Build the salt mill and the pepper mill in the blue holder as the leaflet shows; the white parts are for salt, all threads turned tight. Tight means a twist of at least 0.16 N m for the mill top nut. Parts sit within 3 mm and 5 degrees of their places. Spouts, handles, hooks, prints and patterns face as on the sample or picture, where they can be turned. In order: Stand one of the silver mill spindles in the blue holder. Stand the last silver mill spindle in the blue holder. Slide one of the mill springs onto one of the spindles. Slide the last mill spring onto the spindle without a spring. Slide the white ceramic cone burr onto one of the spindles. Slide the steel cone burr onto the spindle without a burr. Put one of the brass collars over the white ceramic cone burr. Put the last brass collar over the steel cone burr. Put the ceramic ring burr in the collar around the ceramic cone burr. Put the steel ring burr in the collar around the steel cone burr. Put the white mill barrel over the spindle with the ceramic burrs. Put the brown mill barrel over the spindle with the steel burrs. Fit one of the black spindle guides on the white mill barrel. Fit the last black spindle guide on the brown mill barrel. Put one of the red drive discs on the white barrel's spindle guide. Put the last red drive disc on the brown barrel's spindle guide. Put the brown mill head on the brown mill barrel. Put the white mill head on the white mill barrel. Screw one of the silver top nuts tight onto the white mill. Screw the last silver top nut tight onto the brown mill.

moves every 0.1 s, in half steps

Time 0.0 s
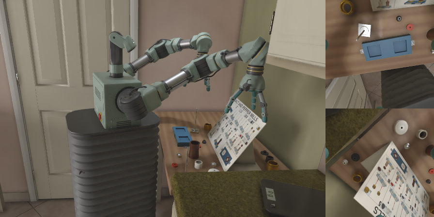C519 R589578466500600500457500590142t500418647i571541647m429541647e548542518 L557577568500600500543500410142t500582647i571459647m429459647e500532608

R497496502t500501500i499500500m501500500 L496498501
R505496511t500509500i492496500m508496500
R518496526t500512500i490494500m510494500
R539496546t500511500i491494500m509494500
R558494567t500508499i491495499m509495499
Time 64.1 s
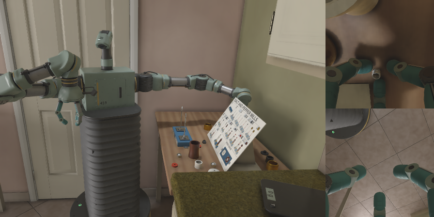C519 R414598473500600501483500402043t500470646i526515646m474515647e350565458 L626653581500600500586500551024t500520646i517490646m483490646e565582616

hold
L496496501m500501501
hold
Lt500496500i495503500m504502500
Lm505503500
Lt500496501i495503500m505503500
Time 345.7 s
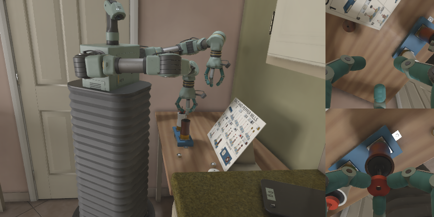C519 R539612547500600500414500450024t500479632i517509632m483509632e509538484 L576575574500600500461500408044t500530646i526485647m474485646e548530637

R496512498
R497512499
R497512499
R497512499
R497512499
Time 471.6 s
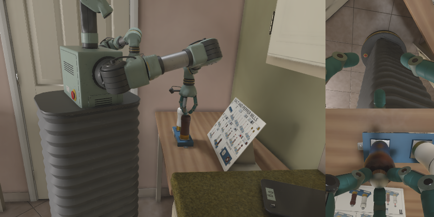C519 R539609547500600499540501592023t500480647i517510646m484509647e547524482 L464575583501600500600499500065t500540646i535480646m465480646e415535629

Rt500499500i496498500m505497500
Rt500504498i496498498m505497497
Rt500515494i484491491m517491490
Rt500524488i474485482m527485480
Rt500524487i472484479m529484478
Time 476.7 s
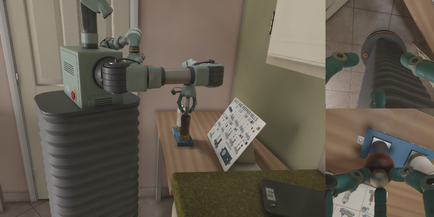C519 R539609547500600500509500600029t500477646i520512646m482512646e551545477 L464575583501600500600499500065t500540646i535480646m465480646e415535629

Rt500498500
R499500496500488500500t500499500
R499500496500472500500t500500501m499500500
R499500496500438500500
R499498498500406500500
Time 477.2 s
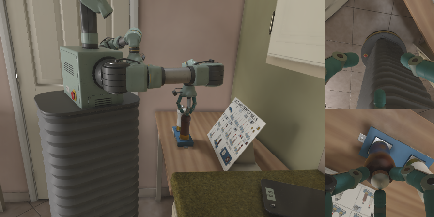C519 R539609547500600500489500599033t500475647i521512646m479513647e551544477 L464575583500600500600500500065t500540646i535480646m465480646e415535629

R499498498500380500500
R499498498500368500500
R499498498500362500500
R499498498500362500500
R498498497500362500500
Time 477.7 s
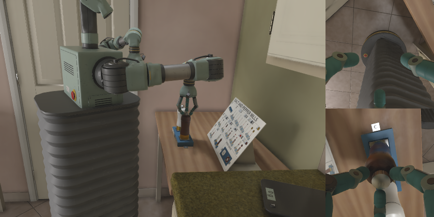C519 R539609547500600500414500551033t500475647i521512646m479513647e551539478 L464575583501600500600499500065t500540646i535480646m465480646e415535629

R498496497502362499500
R498498497502360499500
R498496497500360500500
R499498498500362500500
R501498497500362500500
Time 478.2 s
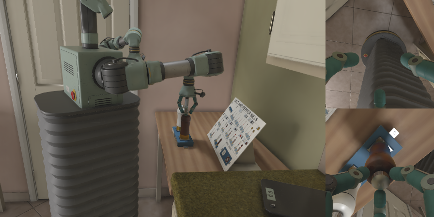C519 R539609547500600500409500458033t500475647i521512646m479513647e550535479 L464575583501600500600499500065t500540646i535480646m465480646e415535629

R501498497500362500500
R499498496500362500500
R498496497500362500500
R498496497501362502500
R498496497501360502500
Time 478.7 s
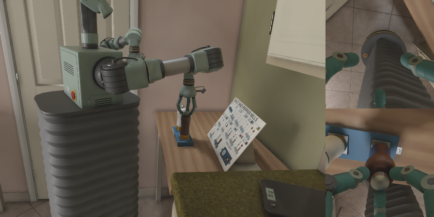C519 R539609547500600500484500401033t500475647i521512646m479513647e549531480 L464575583501600500600499500065t500540646i535480646m465480646e415535629

R501498497500360500500
R501498497500360500500
R499498498500362500500
R498498497500362500500
R498496497501362502500
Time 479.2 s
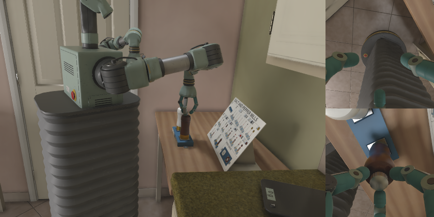C519 R539609547500600500572500431033t500475647i521512646m479513647e548528481 L464575583501600500600499500065t500540646i535480646m465480646e415535629

R499496496501362502500
R501498497501362502500
R501498497500362500500
R499498498502360499500
R498498497502360499500
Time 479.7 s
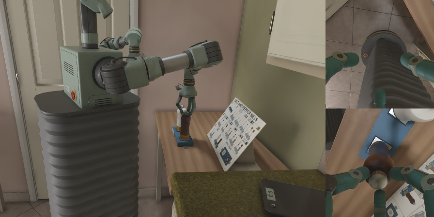C519 R539609547500600500598500521033t500475647i521512646m479513647e548526481 L464575583501600500600499500065t500540646i535480646m465480646e415535629

R498498497500360500500
R498496497500362500500
R499496498500364500500
R501498497500396500500
R499498496500438500500
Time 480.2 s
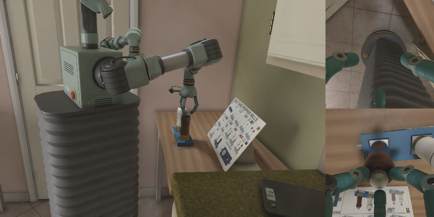C519 R539609547500600500546500589033t500475647i521512646m479513647e547524482 L464575583501600500600499500065t500540646i535480646m465480646e415535629

hold
R498498497
hold
hold
Rt500506500i496498501m505497500
hold
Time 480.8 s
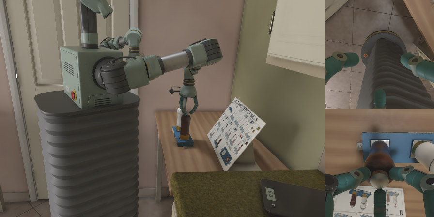C519 R539609547500600500540500592029t500478647i520512647m480512647e547524482 L464575583501600500600499500065t500540646i535480646m465480646e415535629

Rt500506500i496497500m505497500
Rt500501500i495497500m505497500
Ri497498499m505497499
Ri499499499m505497499
Rt500506498i494496497m505497498
Rt500516493i482490490m515491491
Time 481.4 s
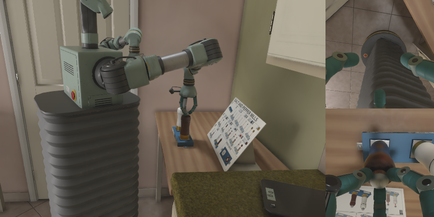C519 R539609547500600500540500592021t500481647i517510647m486508647e547524482 L464575583500600500600500500065t500540646i535480646m465480646e415535629

Rt500521489i475486484m522487485
Ri476486485
R499496498500506500500
R499496498500518500500i478485486
R499496498500542500500t500518491
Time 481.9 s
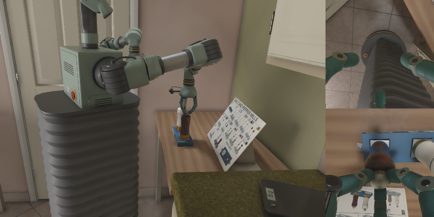C519 R539609547500600500543500590018t500482646i515509646m487509646e547524482 L464575583501600500600499500065t500540646i535480646m465480646e415535629

R499496498500578500500
R499496496500610500500
R499496496500628500500
R499496496502636499500t500521489i475484483m523485484
R499496498502638499500t500523487i472483480m525483481
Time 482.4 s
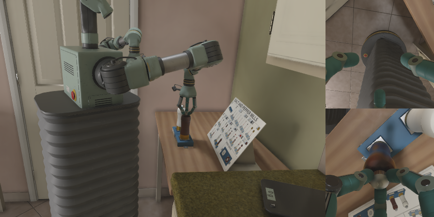C519 R539609547500600500595500532018t500482646i515509646m487509646e547525481 L464575583501600500600499500065t500540646i535480646m465480646e415535629

R499496498502638499500t500526485i470481477m528481478
R499496498500638500500
R501496497500638500500
R499496496500638500500
R498496497500638500500
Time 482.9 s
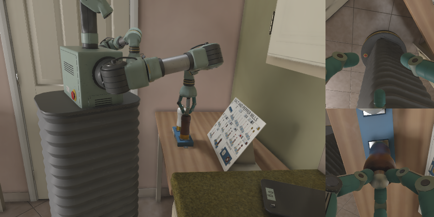C519 R539609547500600500580500440017t500482646i515509646m488508646e548528480 L464575583501600500600499500065t500540646i535480646m465480646e415535629

R498496497500638500500
R499496498500640500500
R499496498500640500500
R499496498499640498500
R498496497499638498500e501510502
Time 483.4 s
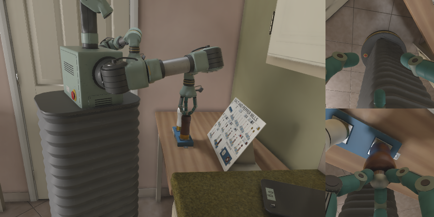C519 R539609547500600500495500400017t500482646i515509646m488508646e549531480 L464575583501600500600499500065t500540646i535480646m465480646e415535629

R498496497499638498500
R499496498502638499500m526481478
R499496498500638500500
R499496496500638500500
R501496497500638500500
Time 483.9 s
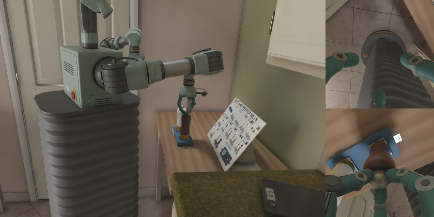C519 R539610547500600500415500447017t500482646i515509646m488508646e550533479 L464575583501600500600499500065t500540646i535480646m465480646e415535629

R499494496500640500500
R498496497500640500500
R498494497500638500500
R498496497500638500500
R499494498500638500500
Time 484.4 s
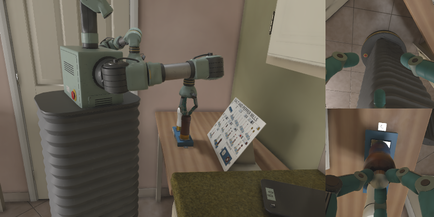C519 R539610547500600500408500540017t500482646i515509646m488508646e551538478 L464575583500600500600500500065t500540646i535480646m465480646e415535629

R499494498500638500500m526480478
R499494498499638498500
R498494497500638500500
R498494497500638500500
R498494497500622500500
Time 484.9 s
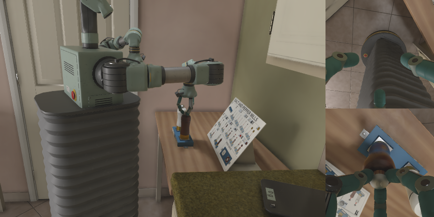C519 R539610547500600500481500598017t500482646i515509646m488508646e551543478 L464575583500600500600500500065t500540646i535480646m465480646e415535629

R499494498500584500500
hold
Rt501522488i475484483m521482483
Rt501519490i478486486m517484486
Rm517484487
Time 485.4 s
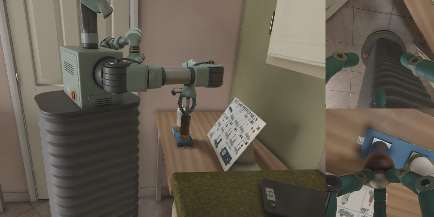C519 R539610547499600500508500600018t500482647i515509646m487508646e551545478 L464575583500600500600500500065t500540646i535480646m465480646e415535629

hold
hold
hold
R498492497
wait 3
Rt501517492i482488489m516487489
Rt500507497i492495496m507494496
Rt500499500i501500500m499500500
Rt500498500i501501500m498501500
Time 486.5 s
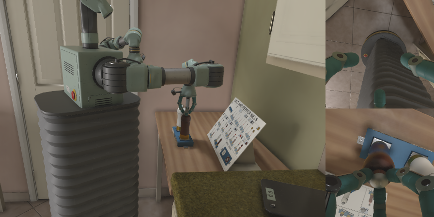C519 R539609547499600500508500600021t500480647i516510647m485508647e551545478 L464575583500600500600500500065t500540646i535480646m465480646e415535629

Rt500498500i502501500m498501500
Rt500497499i503502499m497502499
R499498496t500496500i505502500m494503500
Rt500497500i504502500m495503500
hold
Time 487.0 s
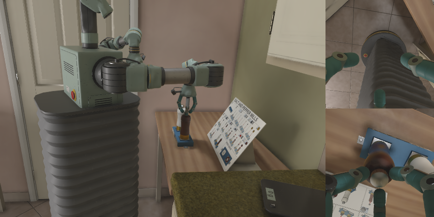C519 R539609547500600500508500600032t500475647i521512647m480511646e551545478 L464575583501600500600499500065t500540646i535480646m465480646e415535629

hold
hold
R498498497500488500500
R498500497502472499500
R498500497502438499500
R499500496502406499500
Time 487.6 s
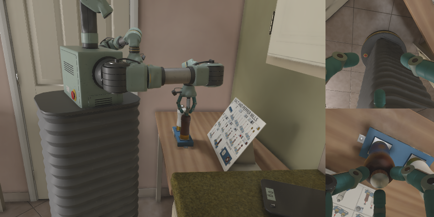C519 R539609547500600500494500600033t500475647i521512647m479512646e551544477 L464575583501600500600499500065t500540646i535480646m465480646e415535629

R501498497502380499500
R501498497500368500500
R499496498500364500500
R499496498500362500500
R498496497500362500500
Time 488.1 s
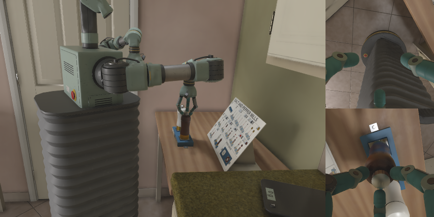C519 R539609547500600500419500558033t500475647i521512647m479512646e551539478 L464575583501600500600499500065t500540646i535480646m465480646e415535629

R499496498502362499500
R498498497500362500500
R498498497500362500500
R499498498500362500500
R499498498500362500500
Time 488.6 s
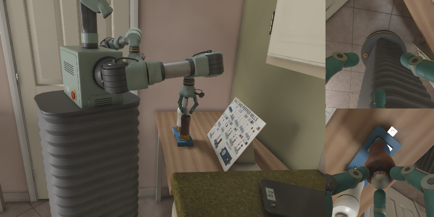C519 R539609547500600500406500466033t500475647i521512647m479512646e550535479 L464575583501600500600499500065t500540646i535480646m465480646e415535629

R499496498501362502500
R499498496501362502500
R499498496501362502500
R499498496502362499500
R498496497502362499500
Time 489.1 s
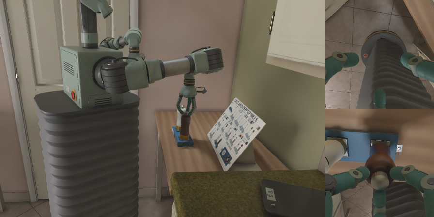C519 R539609547499600500474500403033t500475647i521512647m479512646e549531480 L464575583501600500600499500065t500540646i535480646m465480646e415535629

R498496497500362500500
R499496498500362500500
R499498498500362500500
R499498498500362500500
R498498497500362500500
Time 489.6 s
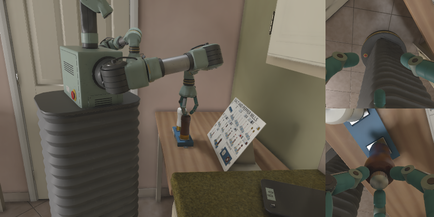C519 R539609547500600499565499424033t500475647i521512647m479512646e548528481 L464575583501600500600499500065t500540646i535480646m465480646e415535629

R499498496500362500500
R501498497501360502500
R501498497501362502500
R499498498501362502500
R498498497500362500500
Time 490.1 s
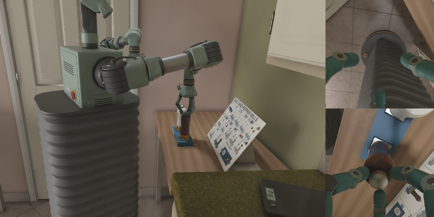C519 R539609547500600500599500511033t500475647i521512647m479512646e548526481 L464575583501600500600499500065t500540646i535480646m465480646e415535629

R498496497500362500500
R498496497500362500500
R501496497500364500500
R501498497500396500500
R501498497500438500500
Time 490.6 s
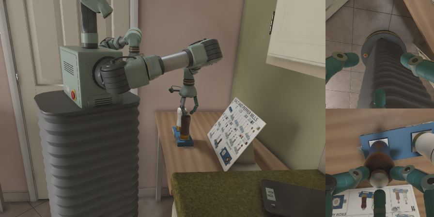C519 R539609547500600500551500586033t500475647i521512647m479512646e547524482 L464575583501600500600499500065t500540646i535480646m465480646e415535629

R498498497
hold
hold
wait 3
R501500497
hold
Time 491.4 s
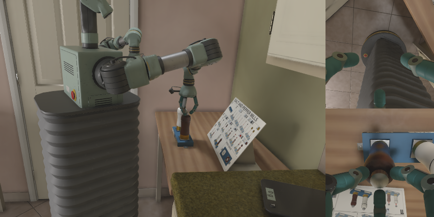C519 R539609547500600500541500591033t500475647i521512647m479512646e547524482 L464575583501600500600499500065t500540646i535480646m465480646e415535629

hold
hold
Rt500504500i498499500m502499500
R498498497t500506500i496497500m504498500
Rt500506500i496497500
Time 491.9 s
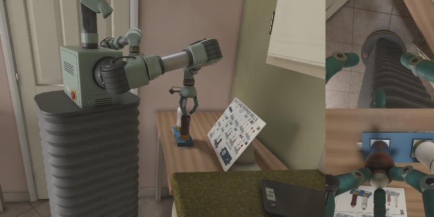C519 R539609547500600500541500591027t500479647i519511647m481511646e547524482 L464575583501600500600499500065t500540646i535480646m465480646e415535629

Rt500506500i495497500m504498500
Rt500501499i495497500m504498500
Ri498499500m504498500
Ri500500499m504498500
Rt500510496i489494494m509495495
Rt500519492i479488488m518490489
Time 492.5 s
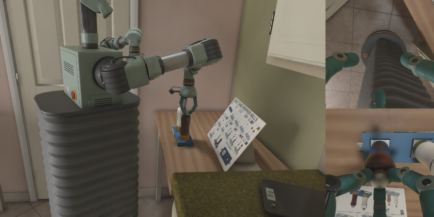C519 R539610547500600500541500591020t500482646i516509646m486508646e547524482 L464575583500600500600500500065t500540646i535480646m465480646e415535629

Rt500521491i476487486m521488486
Rt500519491i477486486
R499496498503512501500i477486485
R499498498503528501500t500517491i477485485
R499498498503562501500
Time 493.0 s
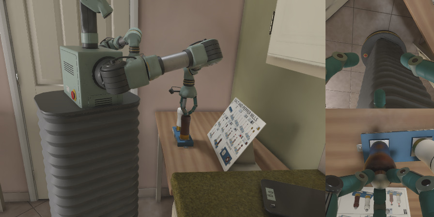C519 R539610547500600500549500587018t500483646i515509646m486508646e547524481 L464575583501600500600499500065t500540646i535480646m465480646e415535629

R499498498500594500500
R501498497500620500500
R501498497500632500500
R501496497502636499500t500520489i474484482m523487484
R499498498502638499500t500522488i472482480m526486482
